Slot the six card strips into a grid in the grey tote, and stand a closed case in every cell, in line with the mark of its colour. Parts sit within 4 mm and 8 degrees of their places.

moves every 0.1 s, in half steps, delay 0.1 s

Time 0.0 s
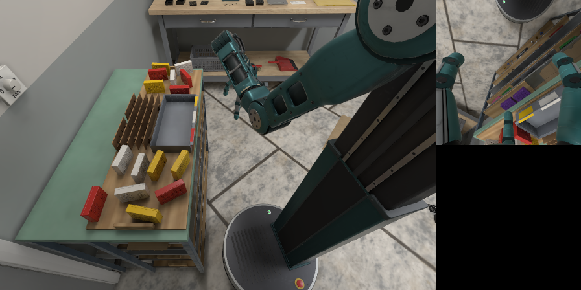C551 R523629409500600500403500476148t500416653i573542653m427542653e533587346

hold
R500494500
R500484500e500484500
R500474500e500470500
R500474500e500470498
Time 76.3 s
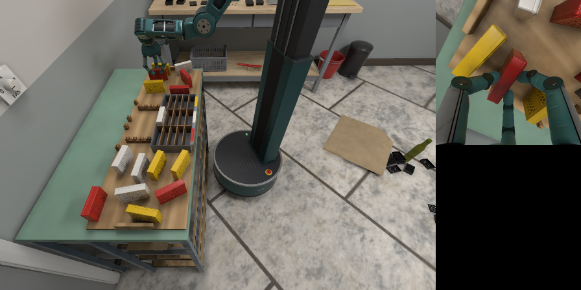C551 R420644495500600500518500402031t500476653i520512652m480512652e488579473

R502450500
R503432494
R514426468500492500500
R529430436500482500500
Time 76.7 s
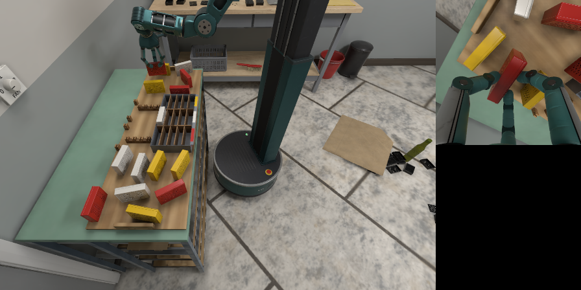C551 R421633494500600500518500402031t500476653i520512652m480512652e489580472

R542448408500472500500
R549466393502466500500
R552480386502464498500
R552486386500462498500i496496498m504496498
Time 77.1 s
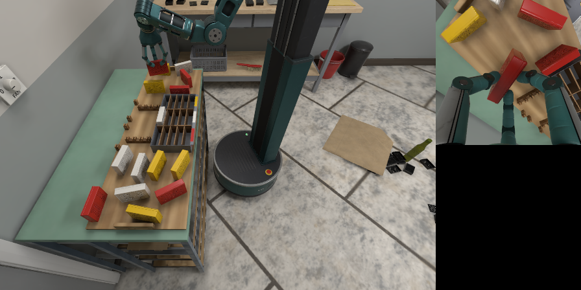C551 R429622474499600501538502408031t500476653i520512652m480512652e498585466

R552490388498460498500i496496498m503496498
R552494388498458500500i497496498m503496498
R552496386500458500500i497496498m503496498
R555498384500458500500i497496499m503496499
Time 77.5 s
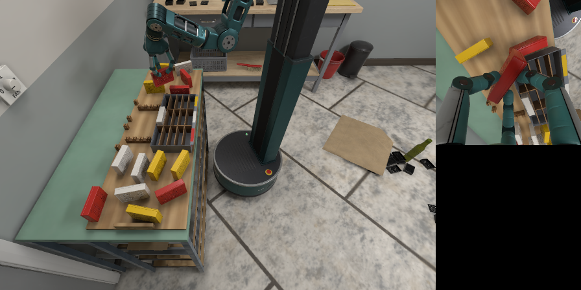C551 R440620450499600502563502423031t500476653i520512652m480512652e508589459

R552500386500456500500i497496499m503496499
R552502386498454500500i497496499m503496499
R550504385498454500500i497496498m503496498
R552508388498456498500i497496498m503496498
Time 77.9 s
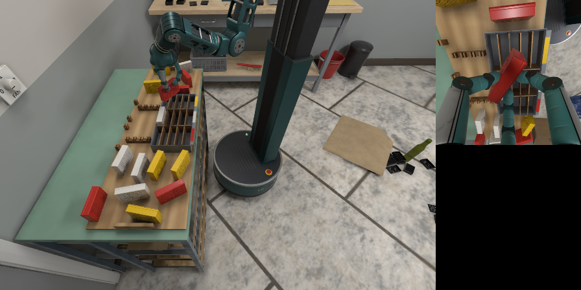C551 R452620426498600502585503447031t500476653i520512652m480512652e515590453

R552510388500458500500i497496498m502496498
R552512388500458500500i498496499m502496499
R550516389498458500500i498496499m502496499
R547520395498462500500i498496499m502496499
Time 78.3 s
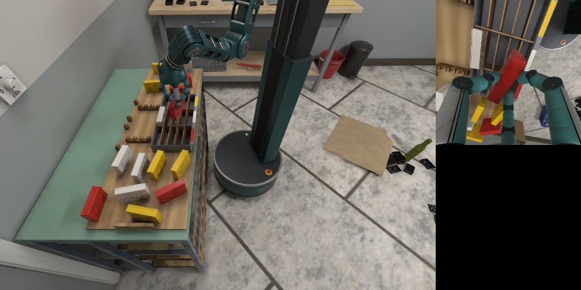C551 R463623402497600502597503476031t500476653i520512652m480512652e519590446

R541526412498470500500t500507497i498496499m502496499
R531528435498478500500i498496499m502496499
R517526463498486500500i498496499m502496499
R508522481i498496499m502496499
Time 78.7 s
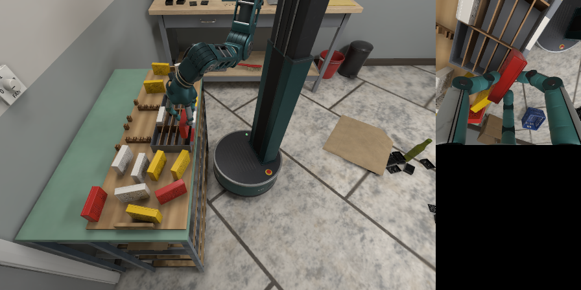C551 R470628385497600501600503497031t500476653i520512652m480512652e521588440

R503512493498498500500i498496499m502496499
R500504498i498496499m502496499
Ri498496499m502496499
Ri498496499m502496499
Ri498496499m502496499
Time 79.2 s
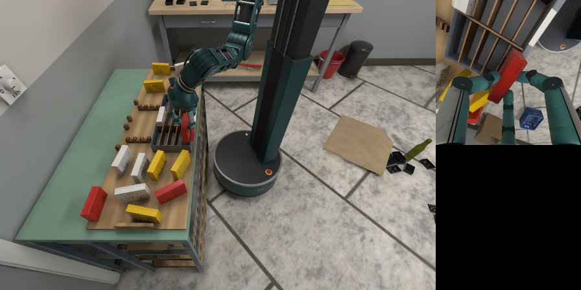C551 R471631384497600500600503499031t500476653i520512652m480512652e521588440

R498500502i498496499m502496499
R496502501500500498500i498496499m502496499
R496512501i498496499m502496499
R498524500i498496498m502496498
R500540500i498496498m502496498
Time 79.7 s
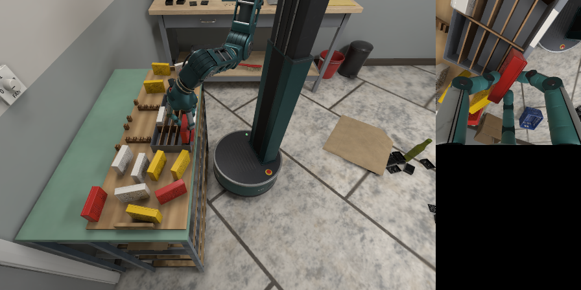C551 R470632384498600501600502499031t500476653i520512652m480512652e521588439

R500548500i498496499m502496499
R502546500i498496499m502496499
R500536500i498496499m502496499
R500520500i498496499m502496499
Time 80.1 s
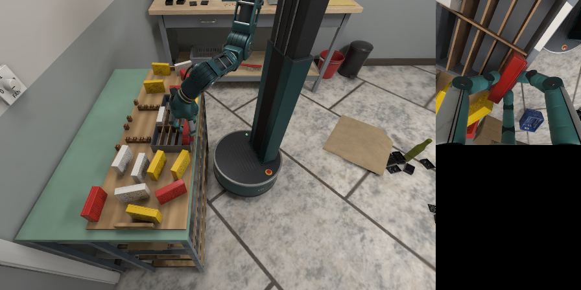C551 R471642384498600501600502499031t500476653i520512652m480512652e521588440

Ri498496499m502496499
Ri498496499m502496499
Ri498496499m502496499
Rt500505498i498497499m502497499
Rt500502500i499499500m501499500
R502498500t500499500i501500500m499500500
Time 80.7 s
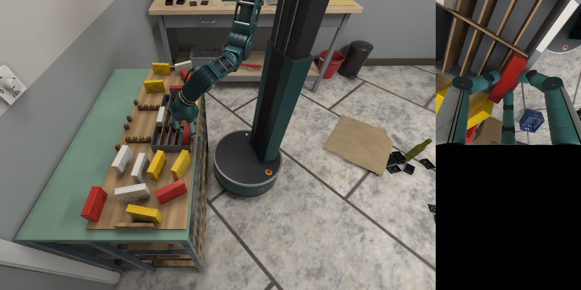C551 R470643384498600501600502499031t500476653i520512652m480512652e521588441

Rt500499500i501501500m499501500
R502498500t500499500i502501500m498501500
R502488500t500498500i503502500m497502500
R500478502t500494499i505503500m495503500
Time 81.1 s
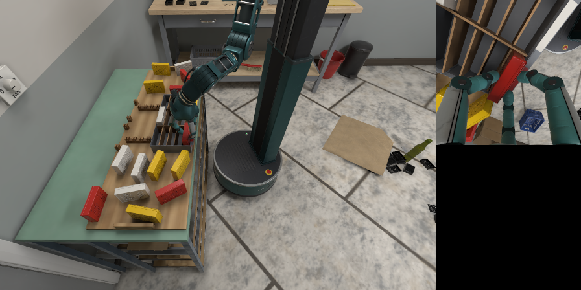C551 R471643384498600501600502499034t500474653i521512652m479512652e522588441

R495472513500504500500t500489499i509505500m490506500
R488472532500512500500i509505500
R476482563500524500500
R462492591500534498500
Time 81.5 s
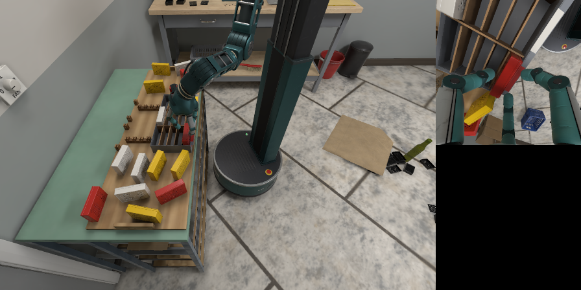C551 R470638387498600500600502495053t500464653i529517652m470517652e522589442

R457498608500540498500
R454498613502544500500
R453500615502546500500
R453500615500548500500
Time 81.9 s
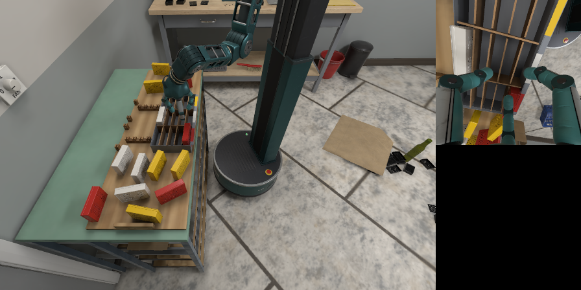C551 R461637408499600501594501467058t500462652i532519652m468519652e521591451

R456500614500548500500
R455500616502550500500
R453500615502550500500
R451500615502550500500
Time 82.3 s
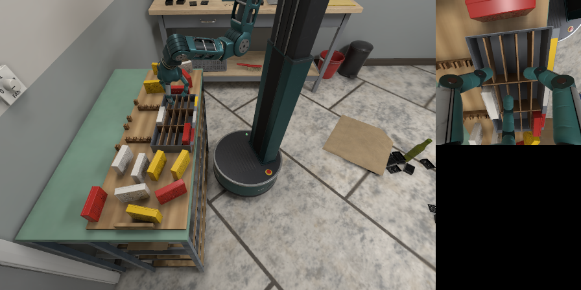C551 R452637433499600500577501436058t500462652i532519652m468519652e519592457

R453502615502548500500
R453502615502548500500
R454502613500546500500
R453500615500546500500
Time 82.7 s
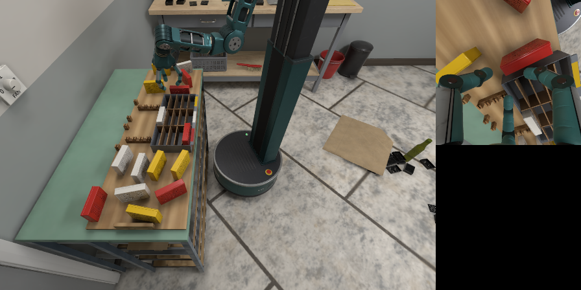C551 R442637457500600500549500413058t500462652i532519652m468519652e513591461

R453502615502544500500
R453502615502542500500
R453502615502540500500
R454502611502538500500
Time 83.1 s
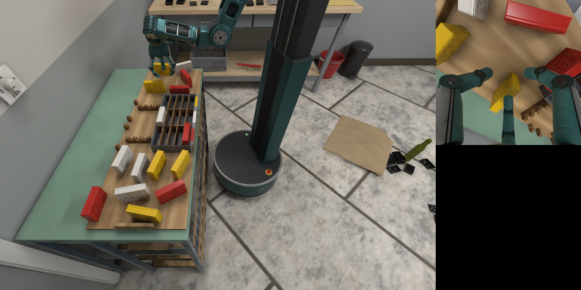C551 R432637482501600500518500402058t500462652i532519652m468519652e501587467

R461504598502534500500
R466504583502528502500
R476506561502518502500
R484506540500512500500
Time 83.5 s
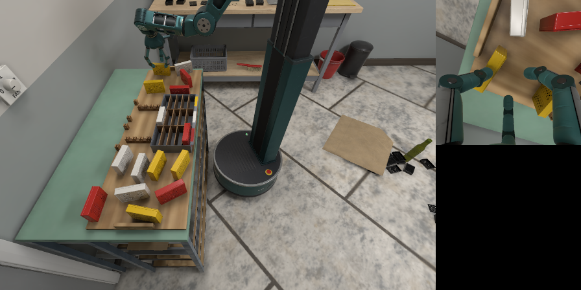C551 R424638504500600500493500400058t500462652i532519652m468519652e488579476

R492504519500506500500
hold
hold
hold
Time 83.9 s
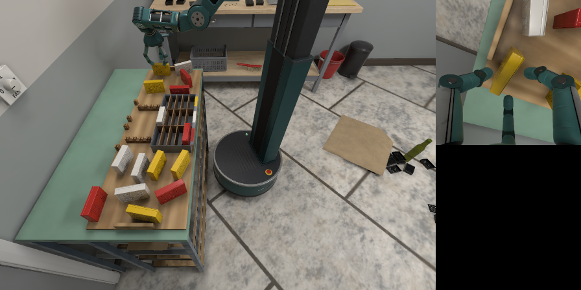C551 R422639509500600500488500401058t500462652i532519652m468519652e484575479

hold
R500520500t500503500i498499500m502499500
R500536500t500508500i493496500m507496500
R500528500t500512500i490494500m510494500
